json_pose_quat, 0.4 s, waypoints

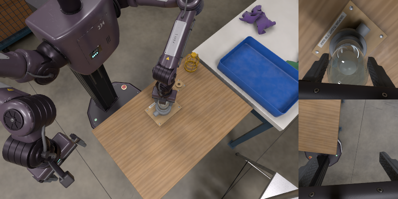R 383 -394 470, 0 0 -100, 0 -100 0, 110. L 428 50 111, 0 0 -100, 92 38 0, 68. Base. Camera 637 -293 1095, -26 29 -92, 80 60 -4
{"right": {"position": [0.383, -0.394, 0.470], "rotation": [0.001, -1.000, 0.000, 0.001], "gripper": 0.110}, "left": {"position": [0.428, 0.050, 0.111], "rotation": [0.000, -0.555, -0.832, 0.000], "gripper": 0.068}, "base": [0.000, 0.000, 0.000]}

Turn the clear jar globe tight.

{"right": {"rotation": [0.000, -1.000, 0.000, 0.001]}, "left": {"position": [0.429, 0.051, 0.111], "rotation": [-0.002, -0.167, -0.986, 0.001]}}
